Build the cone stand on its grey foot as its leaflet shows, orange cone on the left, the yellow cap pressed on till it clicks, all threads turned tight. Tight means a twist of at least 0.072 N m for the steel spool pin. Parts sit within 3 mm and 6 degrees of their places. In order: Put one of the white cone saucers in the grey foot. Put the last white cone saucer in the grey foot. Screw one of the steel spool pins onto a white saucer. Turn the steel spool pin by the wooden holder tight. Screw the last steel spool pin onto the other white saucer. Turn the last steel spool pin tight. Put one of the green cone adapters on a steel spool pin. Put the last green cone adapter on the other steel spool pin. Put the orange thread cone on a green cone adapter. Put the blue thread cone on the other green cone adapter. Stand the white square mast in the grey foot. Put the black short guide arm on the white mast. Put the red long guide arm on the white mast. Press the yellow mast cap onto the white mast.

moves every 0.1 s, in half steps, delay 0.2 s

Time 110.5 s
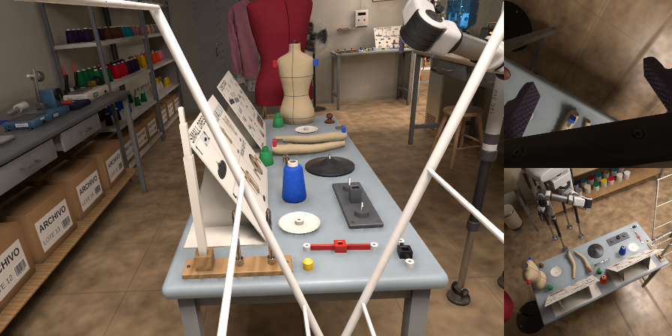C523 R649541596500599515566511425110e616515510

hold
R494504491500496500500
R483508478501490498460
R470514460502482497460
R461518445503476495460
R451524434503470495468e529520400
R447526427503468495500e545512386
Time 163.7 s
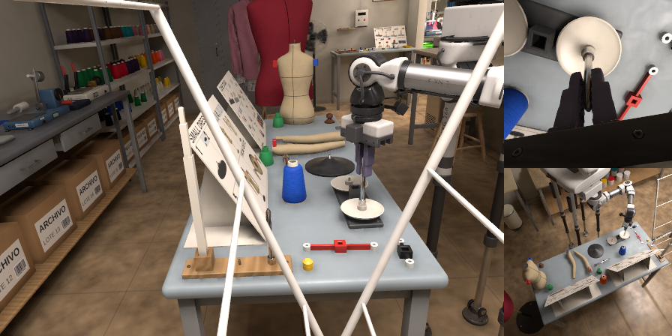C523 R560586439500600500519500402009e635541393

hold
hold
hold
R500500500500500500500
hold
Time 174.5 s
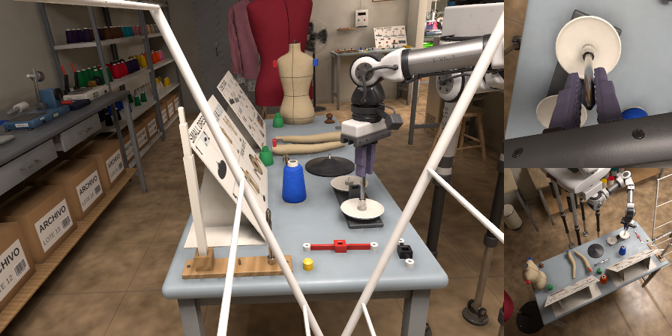C523 R560586439499600499417499445015e639516398

R500500500500500500500
hold
hold
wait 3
R502500501500546500500
R502500501500592500500
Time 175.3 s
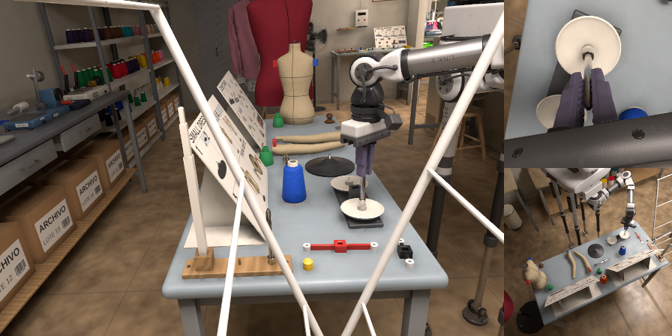C523 R560586438500600500417500445009e638516398

R502500501500616500500e498542487
R502500501500618500500
R502500501500620500500
R503500502500620500500
R504500500500620500500e498540492
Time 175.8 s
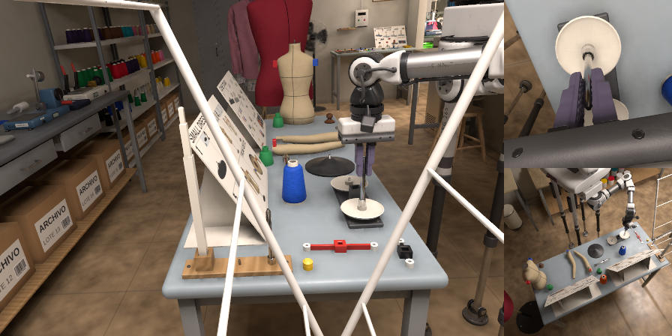C523 R559586438500600500405500532009e637524395

R504500500500618500500
R504500500500618500500
R506500501500618500500
R507500500500620500500
R506500499500620500500
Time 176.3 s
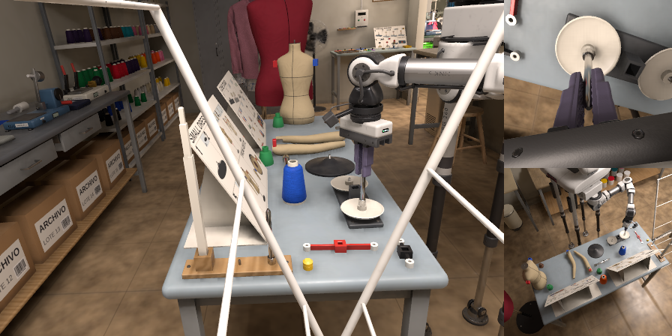C523 R559586439500600499470500595009e636532394

R506500499500618500500
R506500499500618500500e500536496
R507500497500618500500
R507500497500618500500
R505500496500618500500e509488501
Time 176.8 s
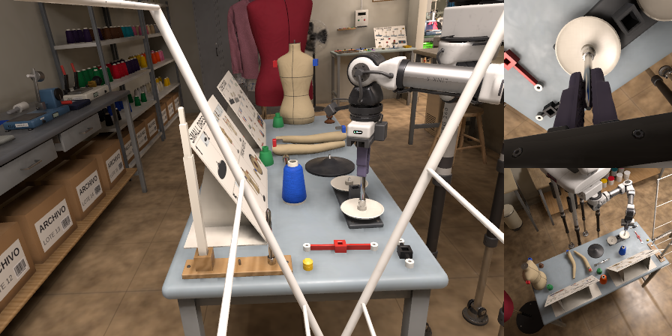C523 R559586439500600499567501575009e635540393

R505500496500620500500
R505500496500618500500
R503500495500618500500e503514499
R502500497500618500500e507488500
R504500498500620500500
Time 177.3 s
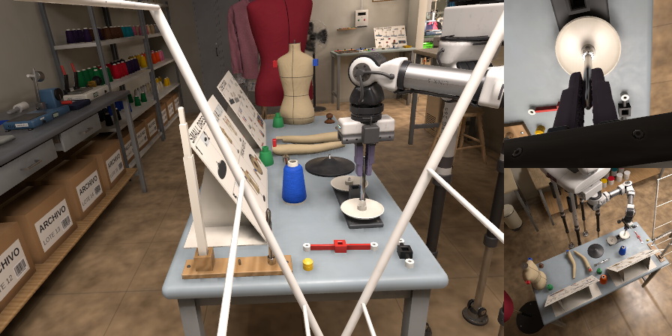C523 R559586439500600500596500471010e635541393

R503500499500620500500
R503500499500612500500
R504500498500572500500
R502500497499530502500
hold
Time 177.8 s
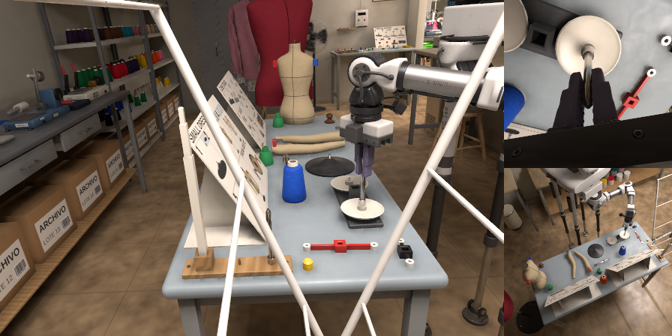C523 R560586439500600500538500407010e635542393

R501500498500502500500
hold
hold
R501500498500500500515
hold
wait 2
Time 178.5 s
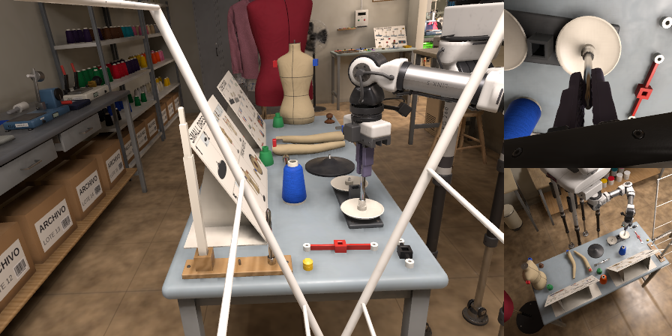C523 R560586439500600500532500405009e635542393

hold
hold
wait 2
R501478498e509466501
R501456498e508436505
R498430499500496500500e505428508
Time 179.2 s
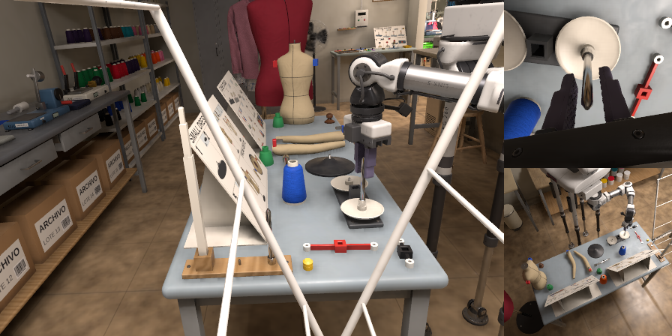C523 R560583438500600500532500405024e635540393

R497420498500488500500
R489430491500464500500
R482448487500438500500
R476464482500424500500
R475472480500422500516
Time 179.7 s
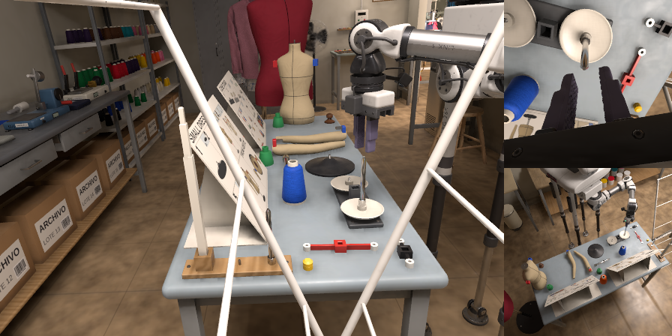C523 R558568437500600499554500416024e635525395

R473478476500422500500
R470482477500422500500
R466484474500422500500e489458514
R463486472500422500500e485458517
R459486467500422500500e476480509
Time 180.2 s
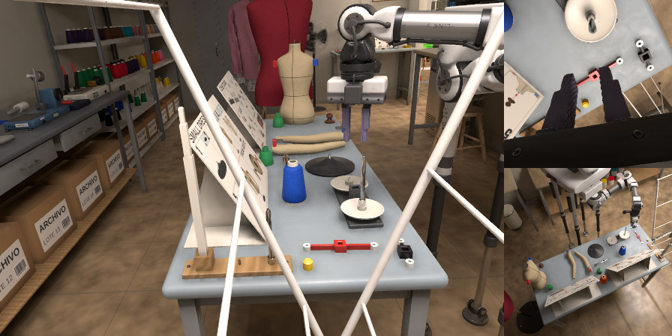C523 R550562430500600500597500477040e633514398

R454490464500422500500e467502501
R447494460500422500500e463498503
R444496458500420500500e461486509
R442498457499422502500e456500506
R439504458499422502500e451518500
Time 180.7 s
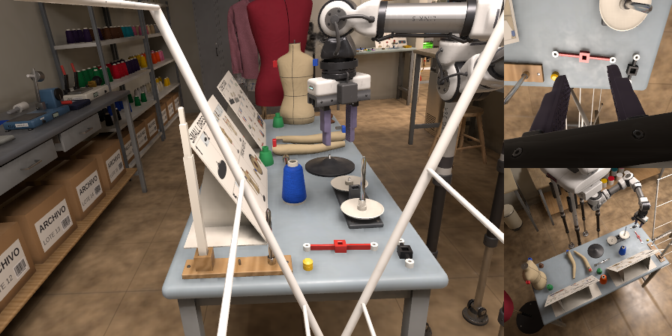C523 R537559420501600500589499545040e624511400

R438510457500422500500
R438512457498422499500
R439514458497422501500
R440518460497422501500
R441522463499422502500
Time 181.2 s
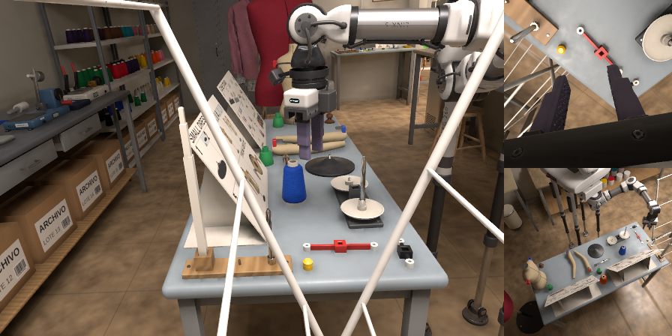C523 R522562409500600500540500592040e611512402

R444526465499422502500
R446530466497422501500
R448534470498424499500
R455540474500430500500
R463542480499442502500
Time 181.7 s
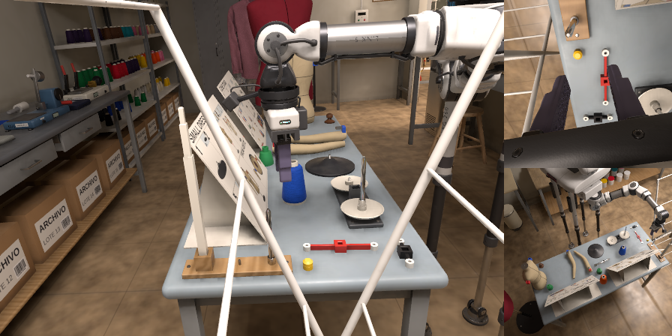C523 R509568401500600500479500598040e598515406

R476540485497462501500
R485532493497480501500
R493520496500492500500
hold
hold
